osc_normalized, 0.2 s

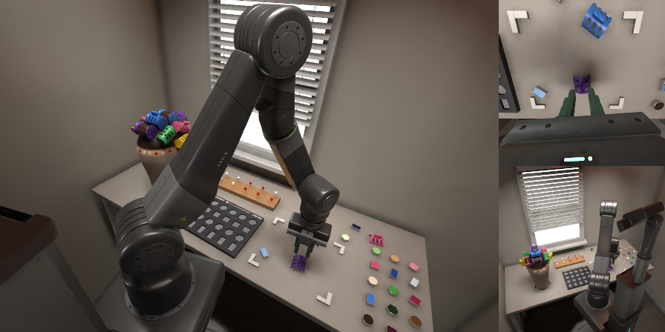R 284 -331 71, 0 0 -100, -15 -99 0, 24. Base. Camera -203 -259 672, 81 19 -56, 26 -96 6

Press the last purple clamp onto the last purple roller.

[0.000, 0.001, -0.095, -0.006, -0.010, 0.014, 0.57, 0.000, 0.000, 0.000]
